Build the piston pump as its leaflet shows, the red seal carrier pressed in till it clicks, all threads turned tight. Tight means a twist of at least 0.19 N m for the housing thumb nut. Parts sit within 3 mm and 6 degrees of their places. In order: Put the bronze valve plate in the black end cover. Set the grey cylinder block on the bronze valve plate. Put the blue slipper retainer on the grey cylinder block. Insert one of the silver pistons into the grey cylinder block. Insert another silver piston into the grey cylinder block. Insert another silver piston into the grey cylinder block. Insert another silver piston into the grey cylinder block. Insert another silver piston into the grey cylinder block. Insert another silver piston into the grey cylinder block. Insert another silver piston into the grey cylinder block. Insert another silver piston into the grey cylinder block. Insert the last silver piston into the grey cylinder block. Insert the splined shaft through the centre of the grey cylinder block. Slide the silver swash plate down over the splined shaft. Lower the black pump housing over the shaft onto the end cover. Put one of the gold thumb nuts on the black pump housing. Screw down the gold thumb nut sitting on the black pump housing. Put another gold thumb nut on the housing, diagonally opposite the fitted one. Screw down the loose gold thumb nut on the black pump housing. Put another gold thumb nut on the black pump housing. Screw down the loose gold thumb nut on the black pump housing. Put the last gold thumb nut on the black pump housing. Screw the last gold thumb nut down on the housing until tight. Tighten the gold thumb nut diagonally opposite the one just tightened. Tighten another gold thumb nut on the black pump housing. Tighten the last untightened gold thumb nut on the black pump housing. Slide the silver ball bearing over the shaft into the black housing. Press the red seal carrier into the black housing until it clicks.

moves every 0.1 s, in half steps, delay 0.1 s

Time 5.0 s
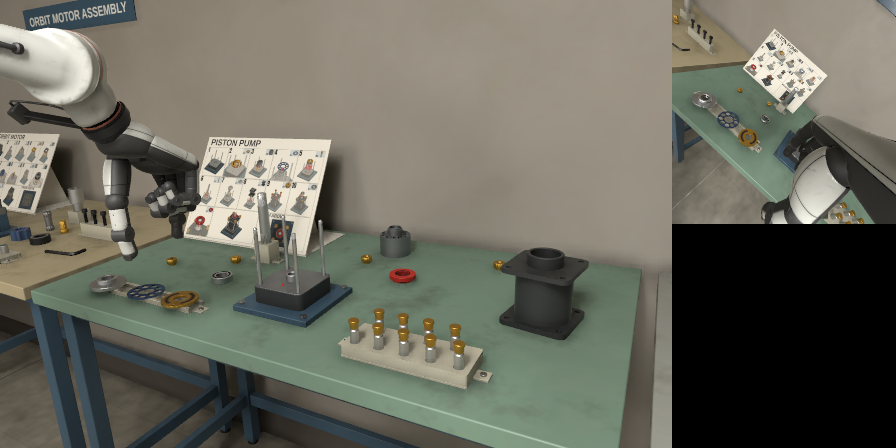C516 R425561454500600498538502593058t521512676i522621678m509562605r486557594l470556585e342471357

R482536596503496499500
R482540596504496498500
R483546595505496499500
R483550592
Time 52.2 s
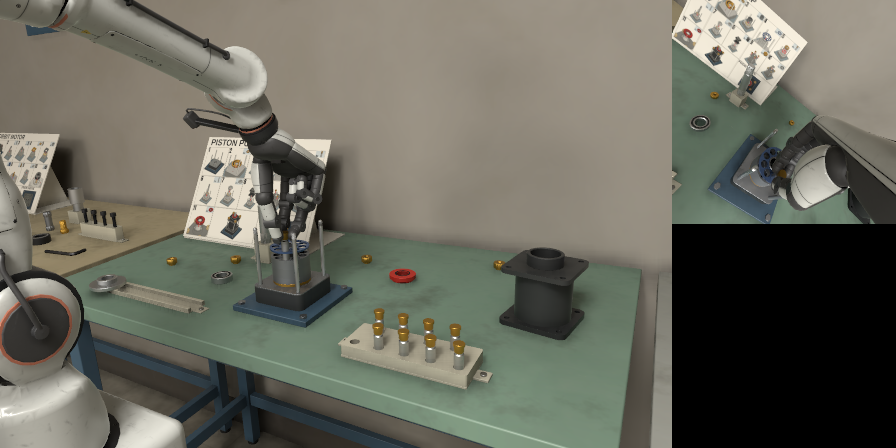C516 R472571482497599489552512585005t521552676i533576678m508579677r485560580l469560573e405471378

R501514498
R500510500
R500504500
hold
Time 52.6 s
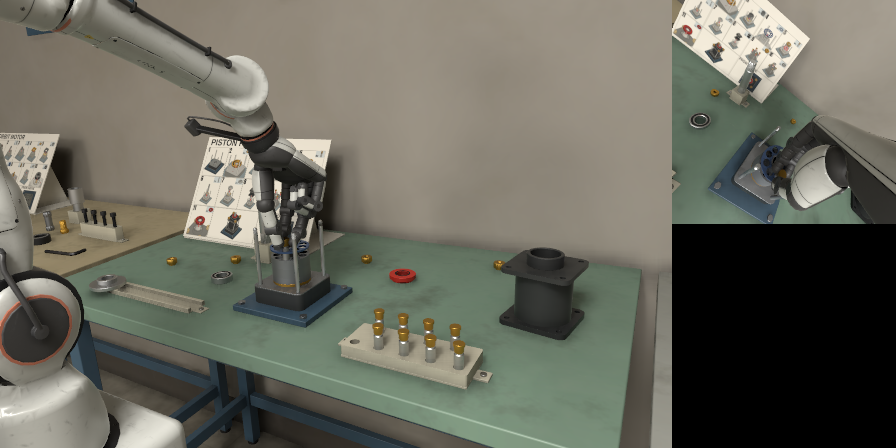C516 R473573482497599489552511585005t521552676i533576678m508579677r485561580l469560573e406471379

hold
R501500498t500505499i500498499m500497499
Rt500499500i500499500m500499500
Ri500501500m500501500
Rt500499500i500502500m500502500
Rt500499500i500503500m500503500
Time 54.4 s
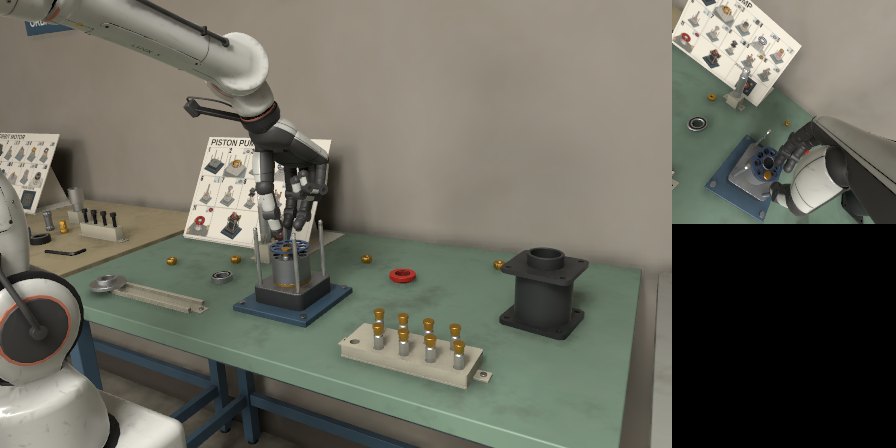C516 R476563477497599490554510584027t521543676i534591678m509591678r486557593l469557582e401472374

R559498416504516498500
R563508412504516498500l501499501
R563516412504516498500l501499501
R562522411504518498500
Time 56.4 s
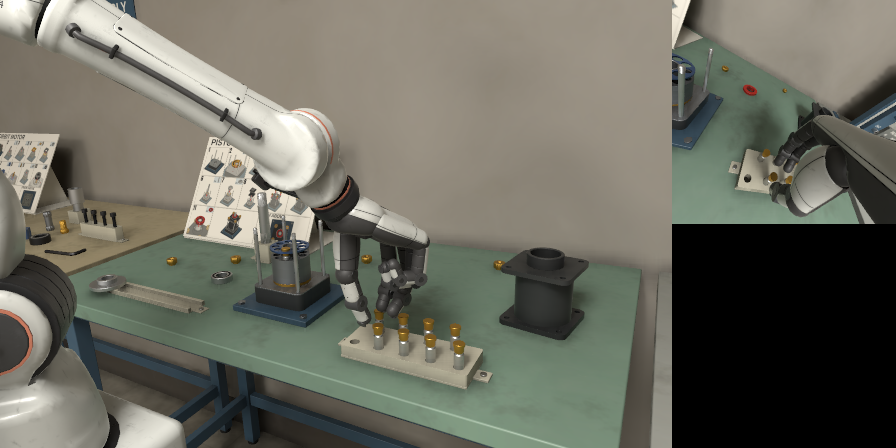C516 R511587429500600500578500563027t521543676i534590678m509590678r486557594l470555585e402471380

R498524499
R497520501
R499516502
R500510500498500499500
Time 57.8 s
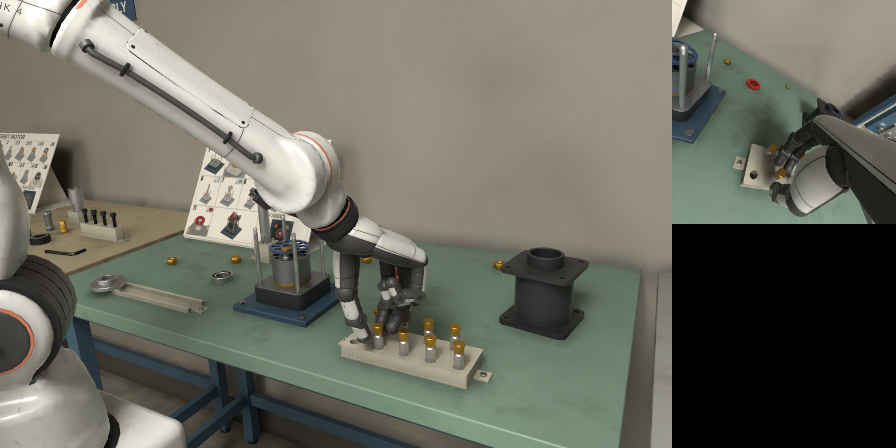C516 R510592430501600499578500563026t521543676i534590678m509590678r486557594l470555585e405471381

Rt500502500i500497500m500497500
Rt500504500i500495500m500495500
Rt500504500i500495500m500495500
Rt500504500i500494500m500495500
Rt500504500i500495500m500495500
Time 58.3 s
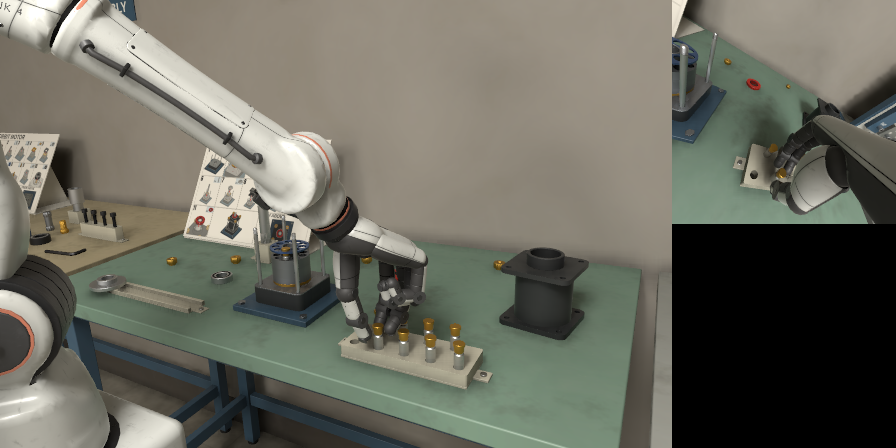C516 R510593430501600499578500563018t521546676i534586678m509585678r486557594l470555585e405471381

Ri500494500m500495500
Rt500504500i500494500m500494500
Rt500504500i500494500m500494500
Rt500499500i500494499m500500499
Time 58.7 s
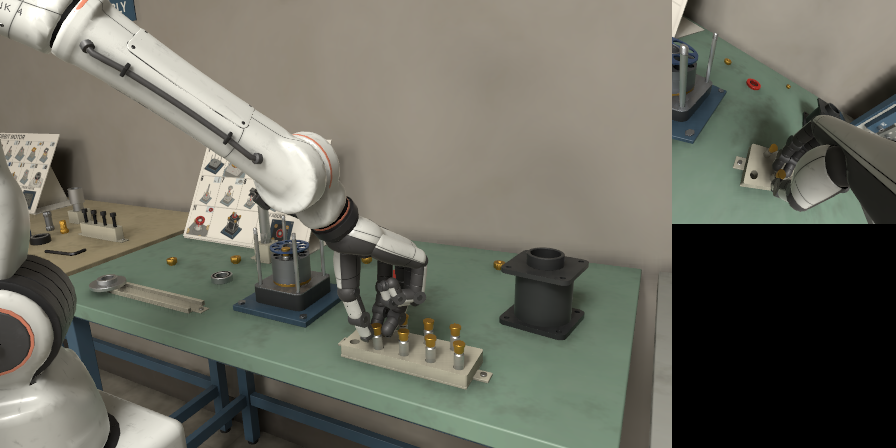C516 R510593430501600499578500563008t522549677i534579679m509579679r486557594l470555585e405471381

Rt500504498i499498498m499498498r500500499
Rt501510497i499497498m499496497r500500496l500501497
Rt501511497l501501496
R498496499t501509498r500500496
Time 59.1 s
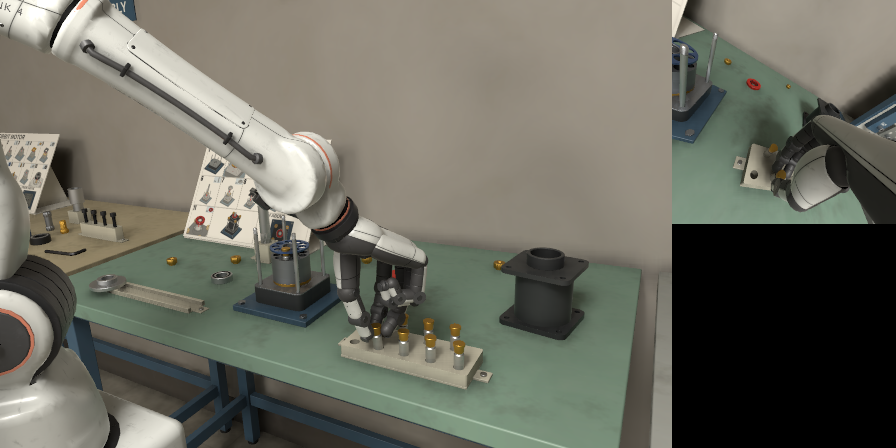C516 R510593430501600499578500563006t522551676i534577678m509578677r486557592l470556583e405471381

R498486499i499496499r500500496l501501496
R500474500t500507498r500500496
R500460500r500501496l501501497
R500448500r500501496l500501497
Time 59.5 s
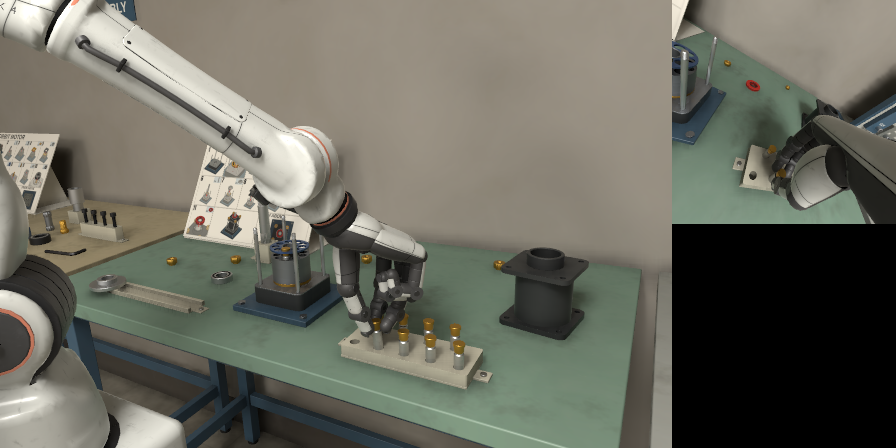C516 R510589430501600499578500563005t522552676i534578678m509578677r486557587l470557578e402471380

R498430503
R495416509t501509498i498494498m500495499r500501496l500501497
R488406516500498500500t501510497m500495498r500501496l500501497
R481402528500496500500l500501497
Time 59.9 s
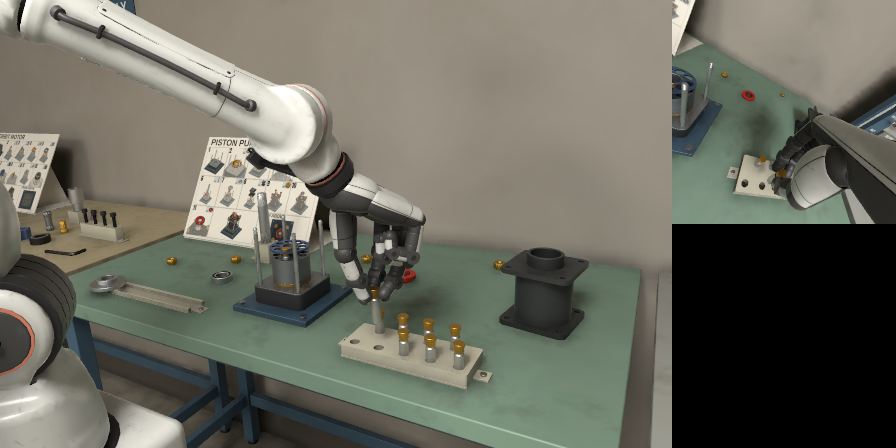C516 R509573431501600500578499563005t521552676i534578678m509578678r486558582l469558575e393473377

R472410544499496502500r499502498
R463424559499496502500
R455438573499496502500t501510497r499502499
R447454582501496503500
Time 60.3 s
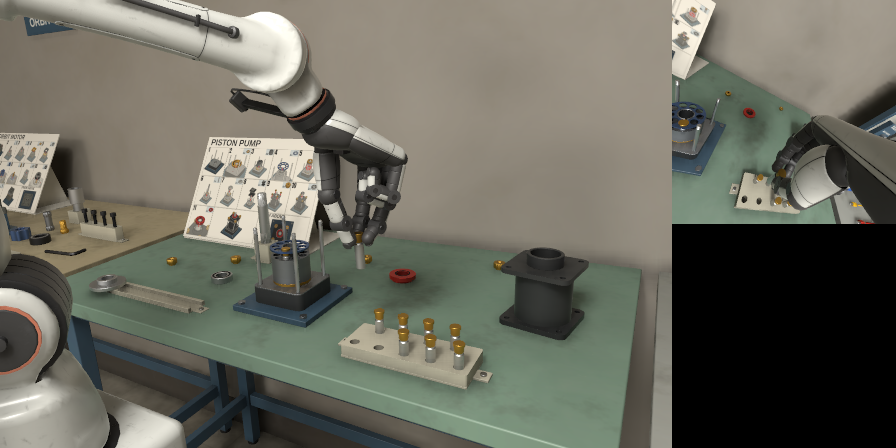C516 R503555442502600499576499564005t521552676i533578678m509578678r486560580l469559572e388474371

R444474588501494503500
R442488591
R442498591502496501500
R441506588502496501500
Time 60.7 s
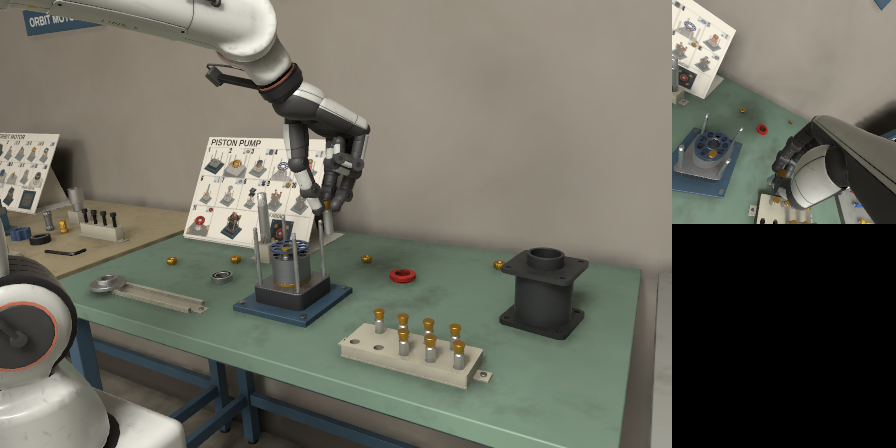C516 R490550461501600498575500566005t521552676i533578678m509578678r485561579l469559572e393474368

R442516587502496501500
R449528579502496501500
R463538559503496502500
R476544537
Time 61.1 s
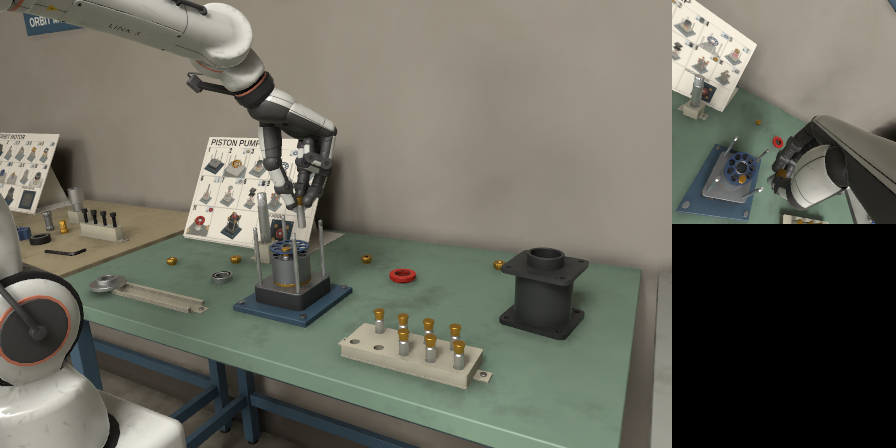C516 R479554479502600498573500568004t521552676i533578678m509578678r485561579l469559572e400472371

R487544518
R495536504
R499520497
R501508498
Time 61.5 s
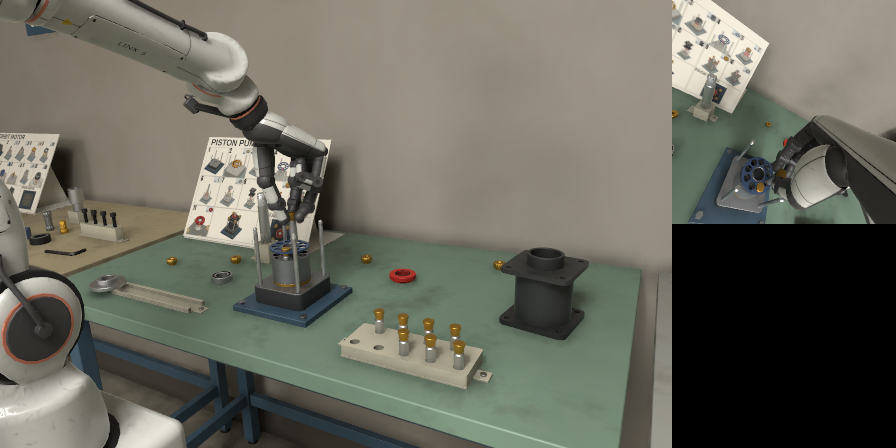C516 R476563483501600499573500569004t521552676i533578678m509578678r485561579l469559572e402472373

hold
hold
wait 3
R500500496
hold
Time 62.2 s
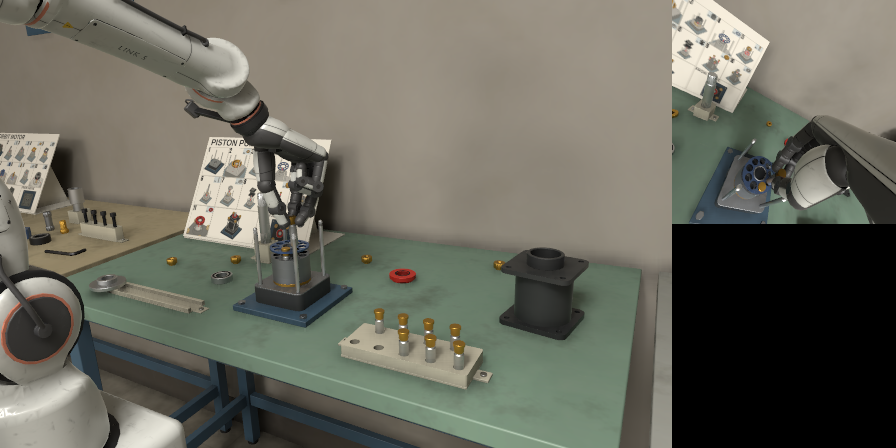C516 R477563483501600499573500569004t521552676i533578678m509578678r485561579l469559572e402472373

R501498498
hold
hold
R504502498501500503500
R506504497503500506500
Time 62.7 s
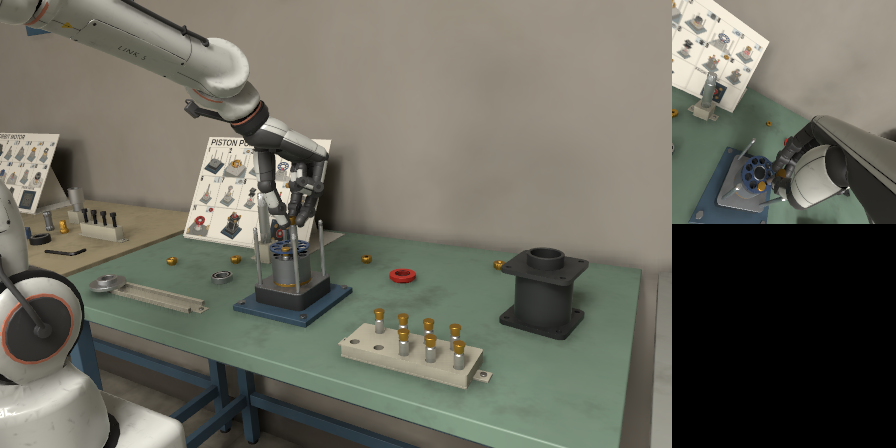C516 R477563482501600499573500569004t521552676i533578678m509578678r485561579l469559572e402472373

R505506499
R503508499
R501510498t500510497i499493497
R501510498
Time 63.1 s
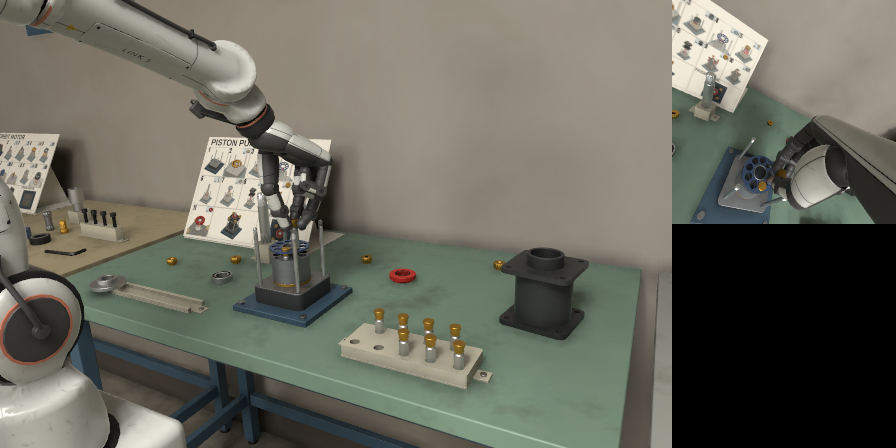C516 R478565482498600500572501569004t521552676i533578678m509578678r485561579l469559572e402472374

R501512498
R500516500t500508498i499495499m500497499
R500516500t500506498i499497499m500498499
R499516497t501506498
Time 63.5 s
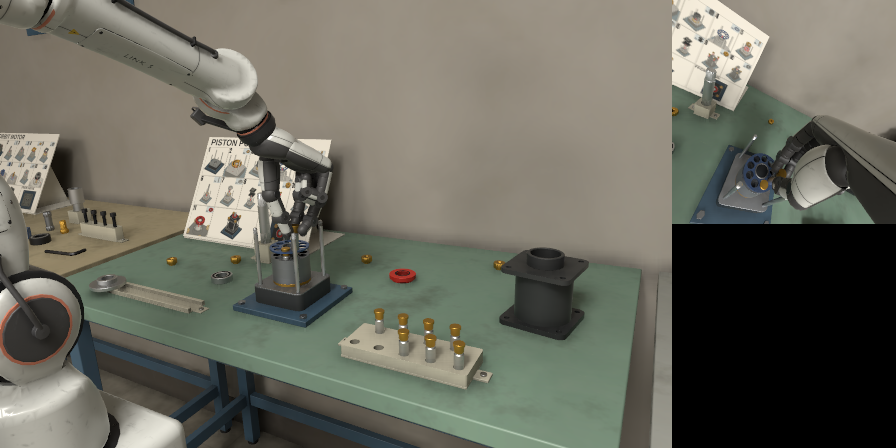C516 R478568482498600500573501569004t521552676i534577678m509578678r485561579l469559572e403472375

R499516497m500497499
R501514498t501507498i499495499m500496499
R500512500
R500508500
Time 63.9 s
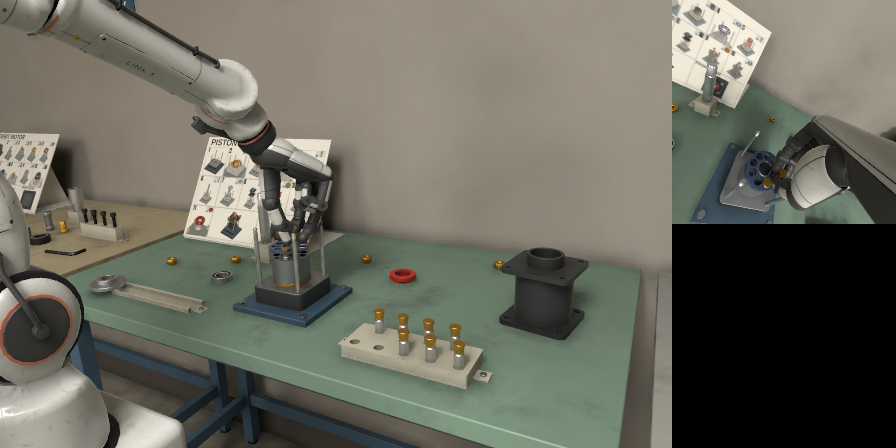C516 R478572482498600500572501569004t521552676i534577678m509578678r485561579l469559572e404471376

hold
R499500497
hold
hold
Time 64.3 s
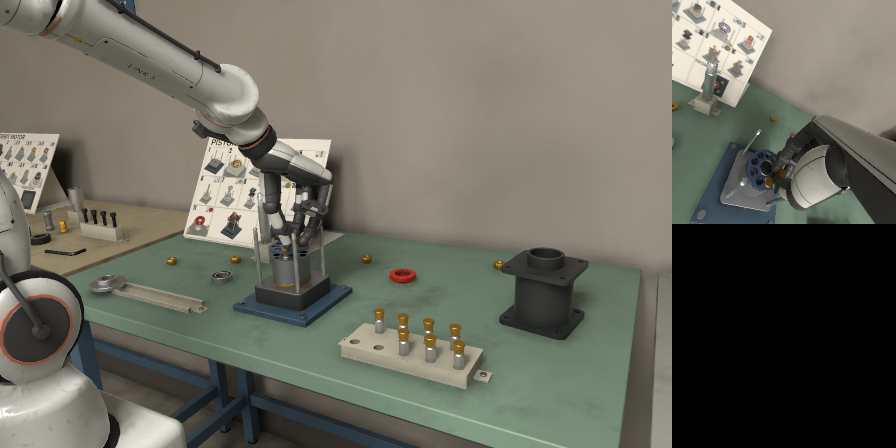C516 R478573482498600501572501569004t521552676i534576678m509578678r485561579l469559572e404471376

Rt501506499i499497499m500497499
Rt500502500i500499500m500499500
Rt500499500i500501500m500501500
Ri500501500m500501500
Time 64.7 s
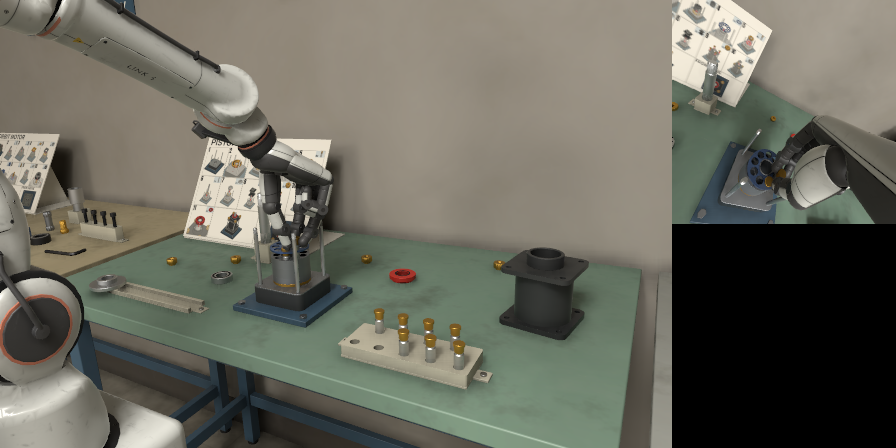C516 R478573482498600501572501569006t521550677i535577679m509579679r485561579l469559572e404471376

Rt500498500i500502500m500502500
Rt500498500i500503500m500503500
Rt500494500i500508500m500508500r500499502l500499502
Rt501491500i499512499m500511499r501496504
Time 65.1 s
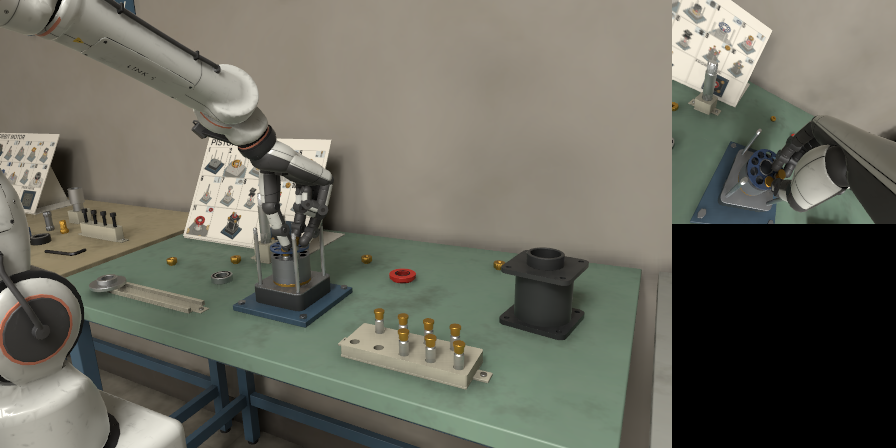C516 R478573482498600501572501569013t520547676i534581678m509583679r485560580l469559573e404471376

Rt501493500m500508499r500497508l501497507
Rt501498500i499505500r500499506l501499504
R502496501t500502500m500503501r500500504l501498508
R502484501t500502500m500503501r500500503
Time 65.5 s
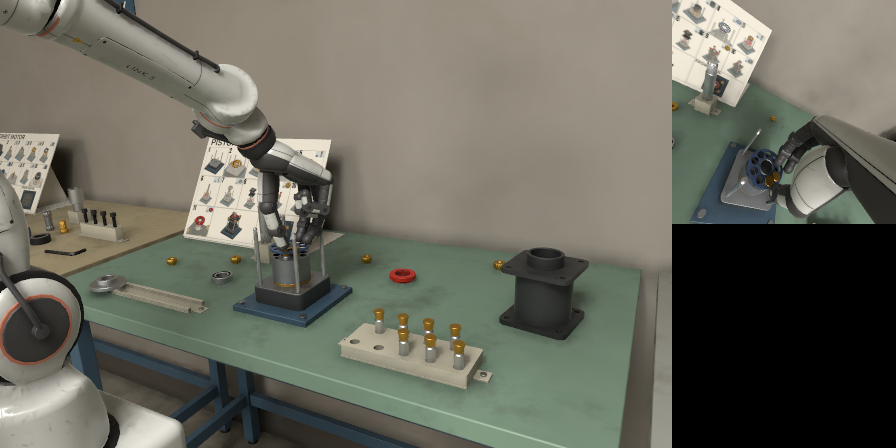C516 R478573482498600501573501569026t521542676i533591678m509589677r486558587l469557579e403472376

R501468498r500500503l501499505
R503454495500496500500r500500503
R508448486500494500500m500499500r500500503
R523448469500488500500r500500503l500500501
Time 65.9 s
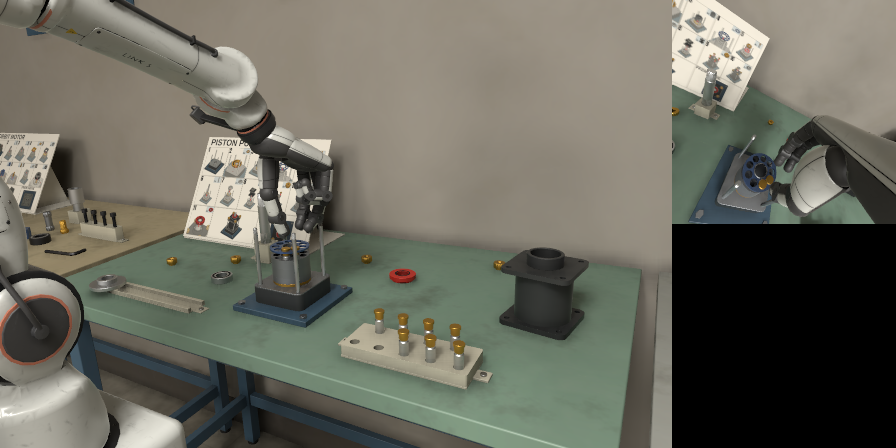C516 R479564481499600501571500570027t521543676i533590678m509591678r486557591l470555584e401472373

R535454453500482500500
R544472440500478500500
R548488435498476499500
R550500432498474499500
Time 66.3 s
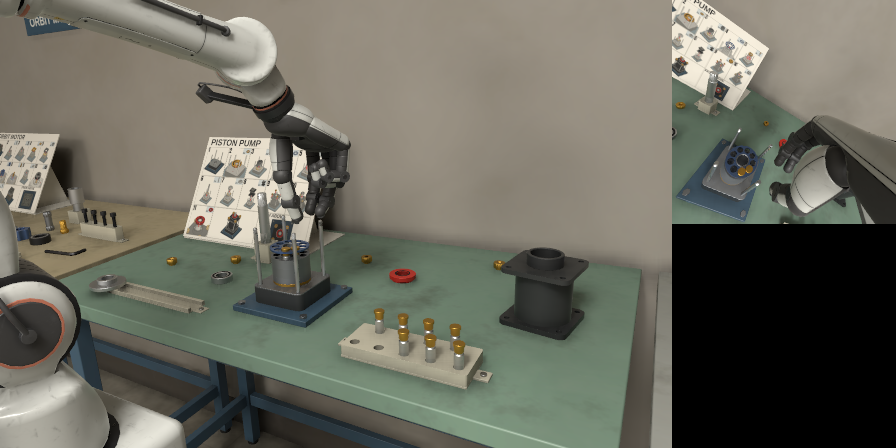C516 R487557469499600501559500581026t521543676i533590678m509590678r486557593l469555585e397472372

R552508431498474499500
R554516428498472499500
R556524424498470499500
R560528417498468499500
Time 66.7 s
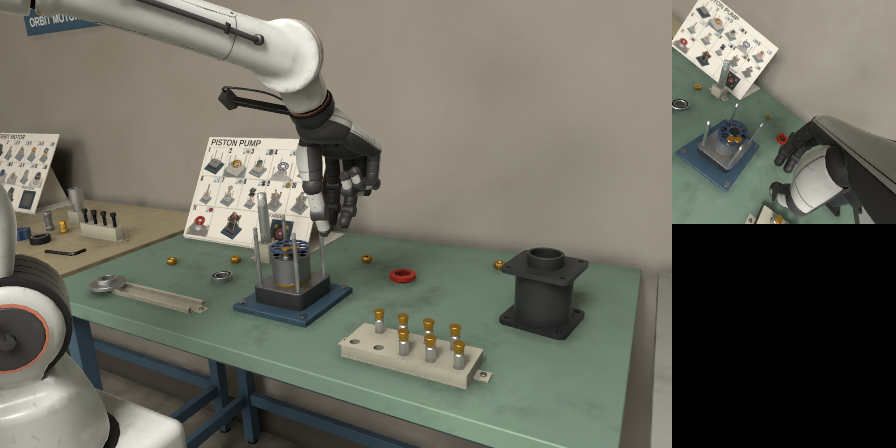C516 R499560453500600501540499592026t521543676i533590678m509590678r486557593l469555585e400472378

R560534417498468499500
R559538419498468499500
R559544419496468500500
R556550424496470500500
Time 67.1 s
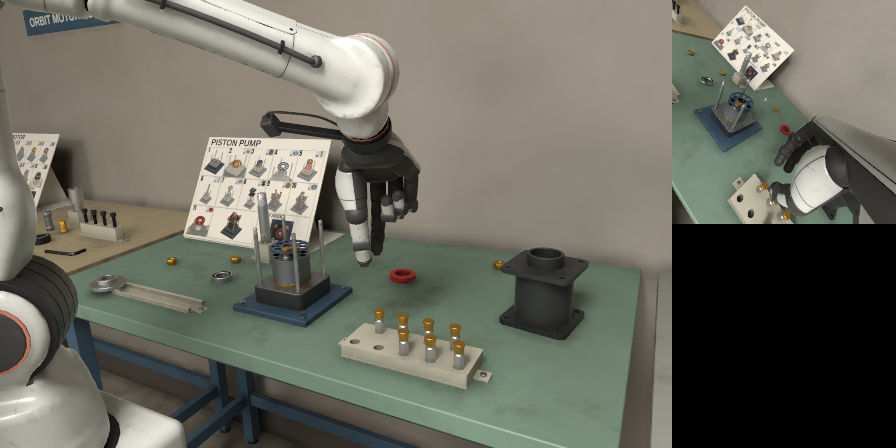C516 R512568435500600501516499599026t521543676i533590678m509590678r486557593l469555585e415472383

R547558437496476500500
R534560450496482500500
R520554470
R508546486498496499500
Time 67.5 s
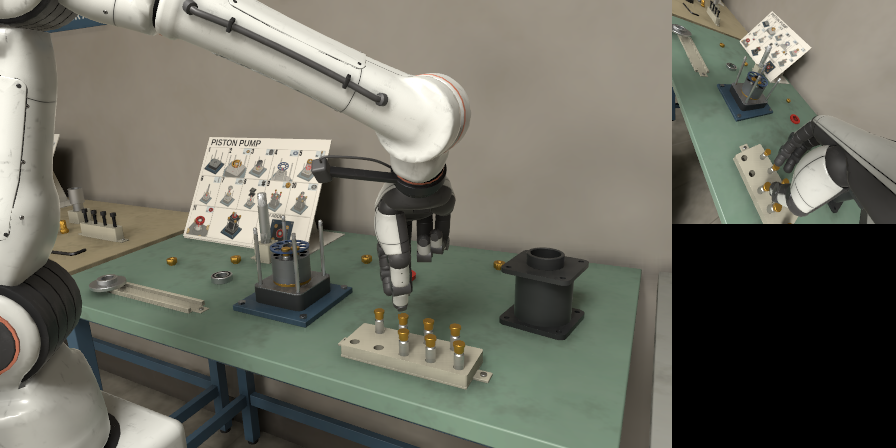C516 R520580424500600501503499600026t521543676i533590678m509590678r486557593l469555585e430474384

R501528494
hold
R497500501
hold
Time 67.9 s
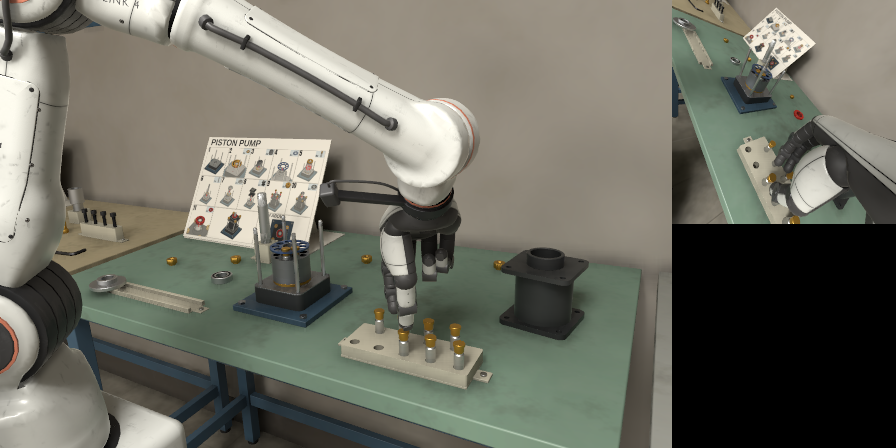C516 R520584424501600500502500600026t521543676i533590678m509590678r486557593l469555585e432475384

hold
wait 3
R497498501
hold
hold
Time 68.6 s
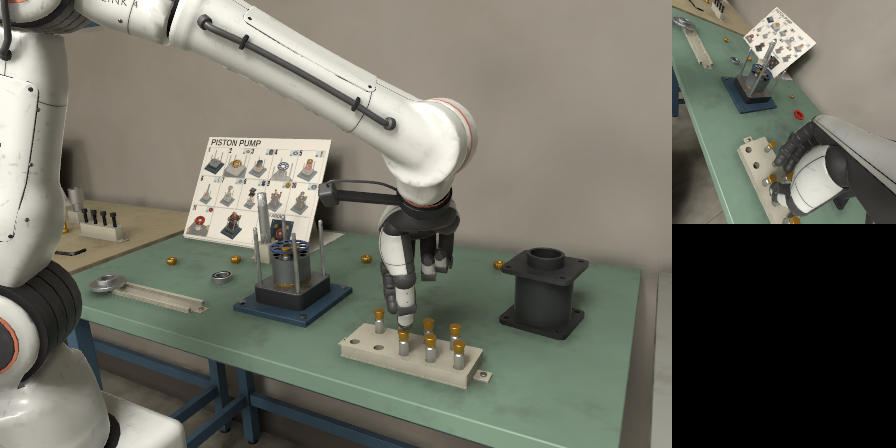C516 R520584424501600500502500600026t521543676i533590678m509590678r486557593l469555585e432475384

hold
R498514499
R498528499
R498532499
R497526501500502500500
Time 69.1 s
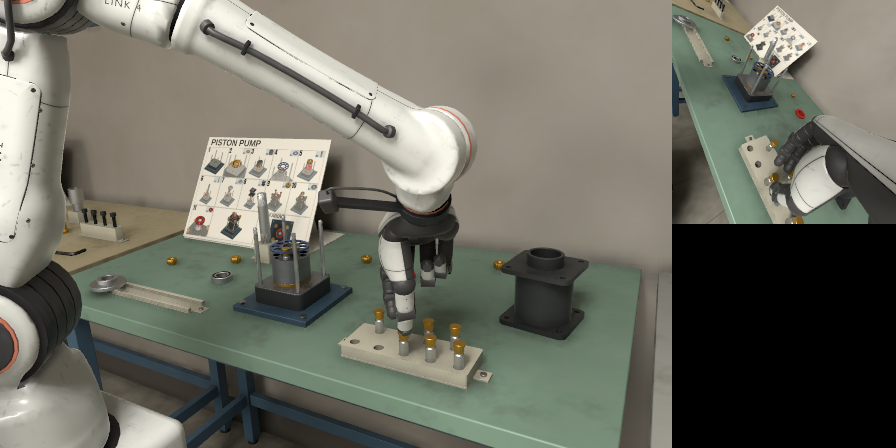C516 R520588424500600500502500600026t521543676i533590678m509590678r486557593l469555585e434475384

R498520499
R497516501500500500500
R498508499
hold
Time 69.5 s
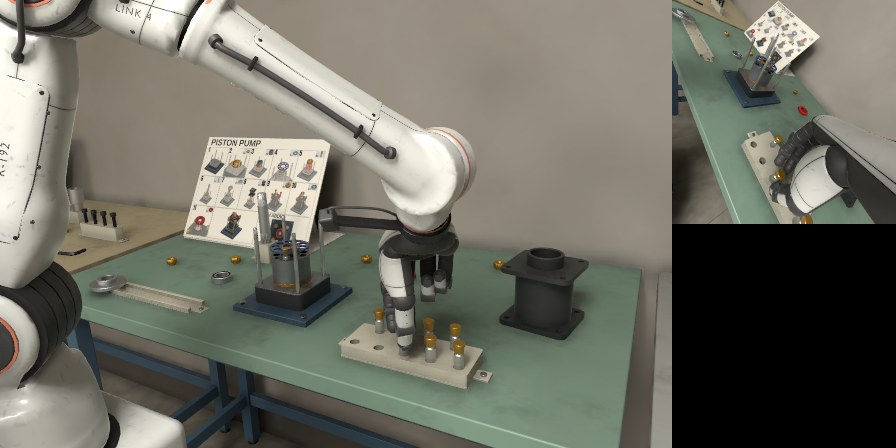C516 R520592424500600500503500600026t521543676i533590678m509589678r486557593l469555585e435476384

hold
hold
Rt500504500i500495500m500496500
hold
